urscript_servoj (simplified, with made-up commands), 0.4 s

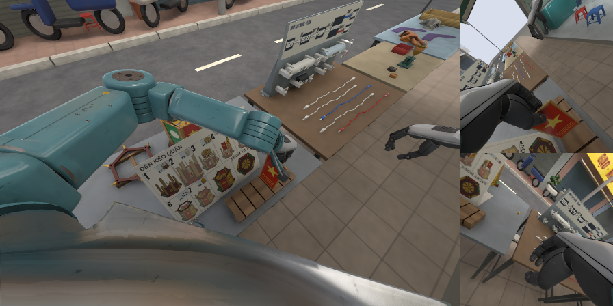R joints 78 72 -82 81 107 -48 -37, 520 -430 238, 3 -1 -100, 81 59 2, 21, tips 15 29 124, 24 65 125, 6 65 125. L joints 82 16 -94 114 43 -71 67, 387 -61 226, 0 0 -100, -78 62 0, 0, tips 15 -39 124, 24 -54 126, 7 -54 126. Torso joints 402. Base. Head 15 56. Camera 108 18 646, 54 15 -83, 26 -97 0
right: servoj([1.3557, 1.2484, -1.4377, 1.4084, 1.8670, -0.8378, -0.6382])
right: rq_move(198)
right: set_thumb([0.015, 0.029, 0.124])
right: set_index([0.024, 0.065, 0.125])
right: set_middle([0.006, 0.065, 0.125])
left: servoj([1.4231, 0.2714, -1.6456, 1.9953, 0.7468, -1.2470, 1.1740])
left: rq_move(255)
left: set_thumb([0.015, -0.039, 0.124])
left: set_index([0.024, -0.054, 0.126])
left: set_middle([0.007, -0.054, 0.126])
set_torso([0.402])
set_base([0.000, 0.000, 0.0000])
set_head([0.2633, 0.9779])

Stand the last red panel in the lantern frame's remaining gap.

right: servoj([1.3543, 1.2479, -1.4381, 1.4073, 1.8677, -0.8367, -0.6394])
right: rq_move(196)
left: servoj([1.5302, 0.3745, -1.5272, 2.0844, 0.8745, -1.4056, 1.2507])
left: set_thumb([0.016, -0.046, 0.122])
left: set_index([0.023, -0.050, 0.125])
left: set_middle([0.006, -0.050, 0.124])
set_base([0.000, 0.000, 0.0001])
set_head([0.2612, 0.9779])
